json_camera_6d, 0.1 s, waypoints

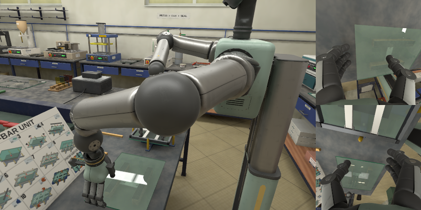R -28 145 955, -7 97 22, 100 7 2, 90, tips 0 -54 145, 23 53 147, 0 53 147, -23 52 147. L -181 283 673, 4 82 58, 27 -56 78, 89, tips 0 54 145, 23 -52 147, 0 -53 147, -23 -52 147. Base. Camera 1456, 3 -93 -36
{"right": {"position": [-0.028, 0.145, 0.955], "rotation": [-0.007, -0.218, 0.976, 0.997, 0.071, 0.023], "gripper": 0.090, "thumb": [0.000, -0.054, 0.145], "index": [0.023, 0.053, 0.147], "middle": [0.000, 0.053, 0.147], "ring": [-0.023, 0.052, 0.147]}, "left": {"position": [-0.181, 0.283, 0.673], "rotation": [-0.961, -0.128, 0.246, 0.274, -0.562, 0.780], "gripper": 0.089, "thumb": [0.000, 0.054, 0.145], "index": [0.023, -0.052, 0.147], "middle": [0.000, -0.053, 0.147], "ring": [-0.023, -0.052, 0.147]}, "base": [0.000, 0.000, 0.000]}

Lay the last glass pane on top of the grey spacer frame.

{"right": {"position": [-0.028, 0.168, 0.921], "rotation": [-0.532, -0.192, 0.825, 0.842, -0.014, 0.540], "gripper": 0.091, "thumb": [0.000, -0.055, 0.145], "index": [0.023, 0.053, 0.147], "middle": [0.000, 0.053, 0.147], "ring": [-0.023, 0.053, 0.147]}, "left": {"position": [-0.182, 0.283, 0.673], "rotation": [-0.961, -0.130, 0.243, 0.274, -0.553, 0.787], "gripper": 0.090, "thumb": [0.000, 0.055, 0.145], "index": [0.023, -0.053, 0.147], "middle": [0.000, -0.053, 0.147], "ring": [-0.023, -0.053, 0.147]}, "base": [0.000, 0.000, 0.000]}
